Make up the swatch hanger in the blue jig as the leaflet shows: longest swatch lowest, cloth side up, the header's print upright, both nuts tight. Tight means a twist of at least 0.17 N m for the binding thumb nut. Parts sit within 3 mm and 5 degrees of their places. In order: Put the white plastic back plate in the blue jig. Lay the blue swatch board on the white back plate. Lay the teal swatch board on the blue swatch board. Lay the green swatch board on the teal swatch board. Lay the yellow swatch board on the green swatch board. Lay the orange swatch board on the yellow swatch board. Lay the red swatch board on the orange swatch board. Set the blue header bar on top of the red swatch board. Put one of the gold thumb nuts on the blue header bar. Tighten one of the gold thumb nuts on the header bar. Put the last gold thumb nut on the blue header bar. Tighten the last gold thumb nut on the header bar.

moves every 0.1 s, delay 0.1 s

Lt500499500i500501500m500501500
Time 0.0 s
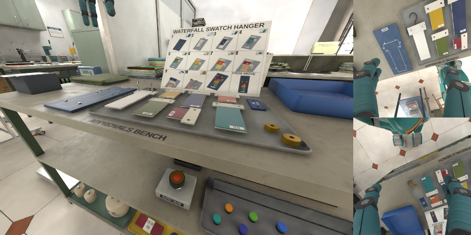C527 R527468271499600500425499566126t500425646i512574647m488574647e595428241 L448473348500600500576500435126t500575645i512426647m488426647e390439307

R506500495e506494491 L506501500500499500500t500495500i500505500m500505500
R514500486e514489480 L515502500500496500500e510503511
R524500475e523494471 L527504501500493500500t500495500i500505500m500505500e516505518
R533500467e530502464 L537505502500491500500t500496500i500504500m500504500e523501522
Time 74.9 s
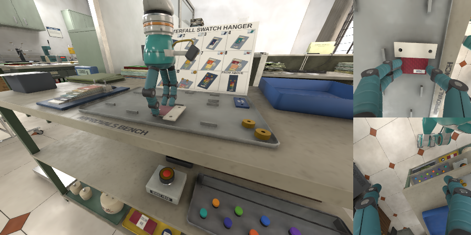C527 R577467222500600500425500566126t500425646i512574647m488574647e619436165 L491525320500600500465500406049t500538646i512471647m488472647e420446334

Lt500493499i500504499m500504499
Lt500495499i500505499m500504499
Lt500496500m500504500
Lt500495500i500506500m500504500
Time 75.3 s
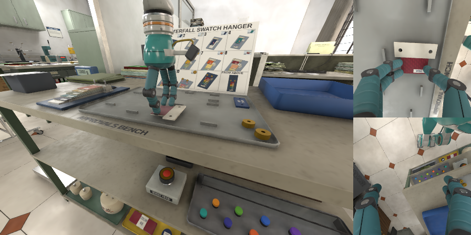C527 R577467222500600500425500566126t500425646i512574647m488574647e619436165 L491525320500600500465500406041t500531645i512473646m488474646e420445334

Lt500494499i500506499m500504499
Lm500505499
L500500500t500493498i500505499
L500490500t500492498i500506499m500506499
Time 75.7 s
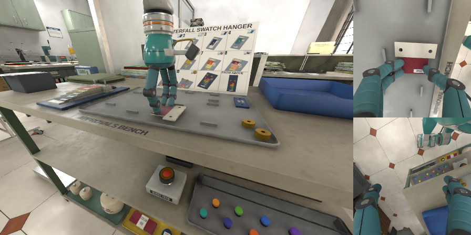C527 R577467222500600500425500566126t500425646i512574647m488574647e619436165 L491525320500600500465500406039t500531645i512475646m488475646e420445334

L499478501t500491498i500507499m500507499
L493466504500496500500t500490498i500508498m500508498
L483461510500490500500
L467473520500481500500t500488497i500509497m500509497
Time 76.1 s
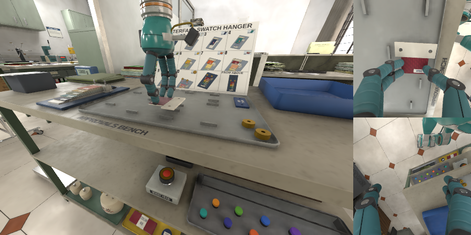C527 R577467222500600500425500566126t500425646i512574647m488574647e619436165 L490516321500600500467500405039t500531645i512475646m488475647e417442332

L452490528500472500500
L446499532500467500500t500486496i500510497m500510497
L445500532500467500500e465490457
L445501533500467501500
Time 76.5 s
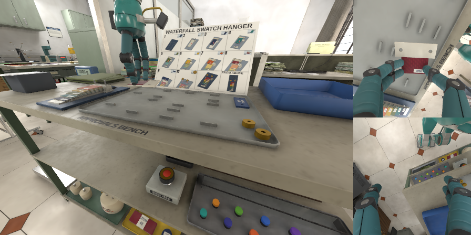C527 R577467222500600500425500566126t500425646i512574647m488574647e619436165 L471509331501600500504500400039t500531645i512475646m488475646e400436315

L446501533500468500500
L445502533500467500500
L446501533500468500500e490496480
L446501533500468501500e493499486
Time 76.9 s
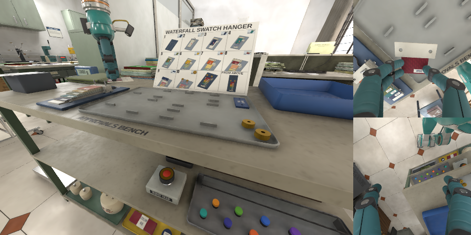C527 R577467222500600500425500566126t500425646i512574647m488574647e619436165 L447510346501600500552499414038t500531645i512475646m488475646e390432300

L448501532500468501500e497499492
L452502529500471501500e499499497
L459502525500475501500
L471503517500483501500
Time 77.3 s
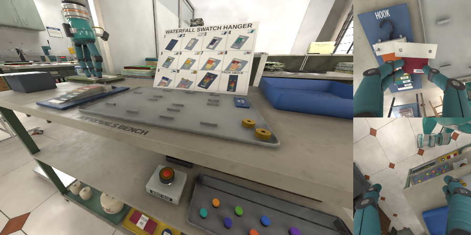C527 R577467222500600500425500566126t500425646i512574647m488574647e619436165 L424510359501600499585499447038t500531645i512475646m488475646e388432296

L481503512500489501500
L492502506501495501500
hold
L500500499
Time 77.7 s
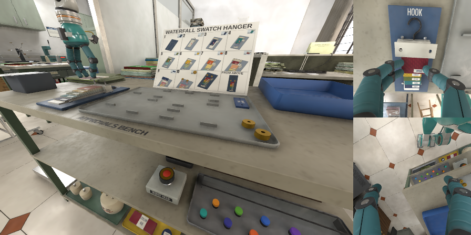C527 R577467222500600500425500566126t500425646i512574647m488574647e619436165 L415511364500600499593500464038t500531645i512475646m488475646e389432298

hold
hold
L500503501500500501500
L499506502500499502500
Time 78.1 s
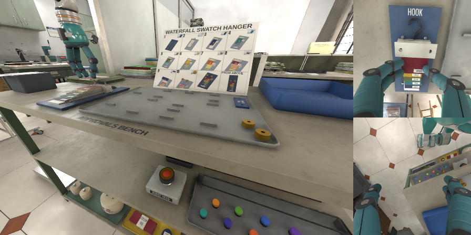C527 R577467222500600500425500566126t500425646i512574647m488574647e619436165 L415511364500600500593500464038t500531645i512475646m488475646e389431297

L499507502
L500506501
L500505500
L500505499
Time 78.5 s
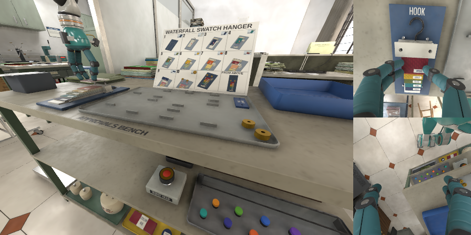C527 R577467222500600500425500566126t500425646i512574647m488574647e619436165 L414514365498600500594502465038t500531645i512475646m488475646e390432299

hold
hold
hold
L500505500
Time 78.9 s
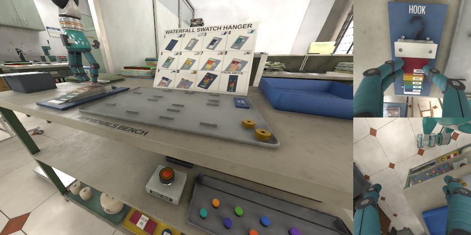C527 R577467222500600500425500566126t500425646i512574647m488574647e619436165 L414515365498600500594502465039t500531645i512475646m488475646e390432299

L500509500
L500509500
L500506500t500485496i500511497m500511497
L500503500t500489497i500507498m500507498
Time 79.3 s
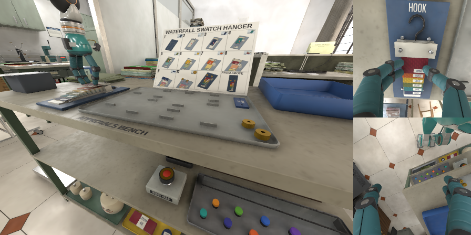C527 R577467222500600500425500566126t500425646i512574647m488574647e619436165 L414518365498600500594502465039t500531645i512475646m488475646e390432300

Lt500496499i500499499m500499499
Lt500502500i500493500m500493500
Li500493500m500493500
Lt500504501i500493501m500493501
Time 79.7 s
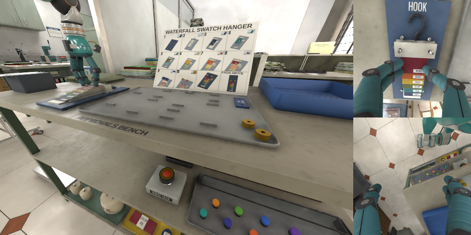C527 R577467222500600500425500566126t500425646i512574647m488574647e619436165 L414519365498600500594502465039t500530645i512474646m488474646e390432300

Lt500502501i500497501m500497501
Li500499500m500499500
hold
hold
L500489500500500499500t500509500i500492500m500492500
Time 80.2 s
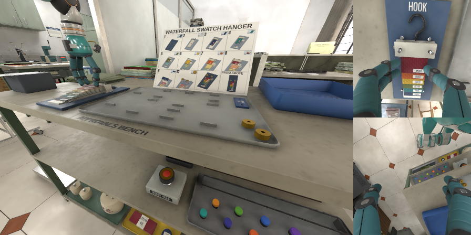C527 R577467222500600500425500566126t500425646i512574647m488574647e619436165 L414519365498600500594502465048t500533646i512468647m488468647e390432300

L504479499500499498500t500520499i500483500m500483500e496500493
L522481496500492499500t500521499i500480500m500480500e498501498
L543489492500485499500t500514500
L557496489500481500500t500506500
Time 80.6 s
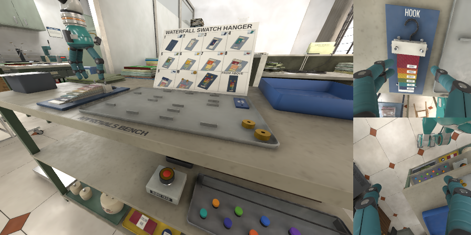C527 R577467222500600500425500566126t500425646i512574647m488574647e619436165 L421512364500600500596500472082t500551645i512452647m488452647e390432299

L563499487500479500500
L565500487500478500500
L564501487499478500500
L564501487499478500500
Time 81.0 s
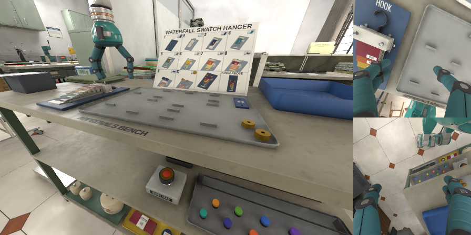C527 R577468222500600500425500566126t500425646i512574647m488574647e619436165 L444511359500600500600500499090t500554645i512447646m488447647e394432307

L564501487500478500500
L564501488500478500500
L565500488500478499500
L564500488500478499500e543516534
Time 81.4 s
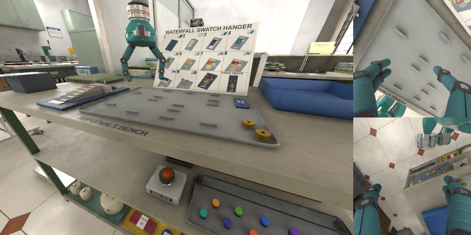C527 R577468222500600500425500566126t500425646i512574647m488574647e619436165 L476512353499600500594501535090t500554645i512447646m488447647e406439323

L564500487500478500500e549515532
L565500487500478500500
L564501487500477500500
L564501488500477500500
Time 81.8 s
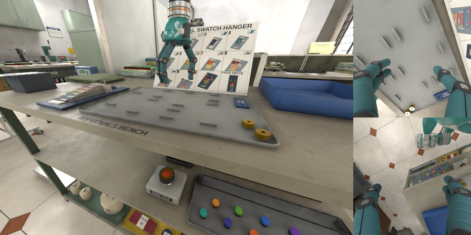C527 R577467222500600500425500566126t500425646i512574647m488574647e619436165 L504512348500600499578501563090t500554645i512447646m488447647e427446337

L564501488500478499500
L565502488501478499500e562509507
L563505488501479500500e562505501
L556510489500481500500e555508497
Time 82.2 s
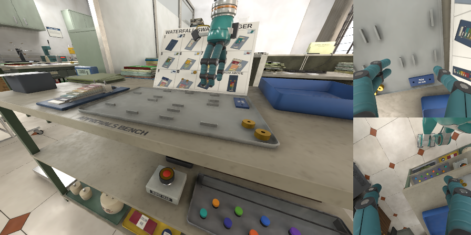C527 R577467222500600500425500566126t500425646i512574647m488574647e619436165 L533513343500600500553500585090t500554645i512447646m488447647e454451344

L545514491500485499500
L531514493500489499500
L520510496500493499500
L510505498
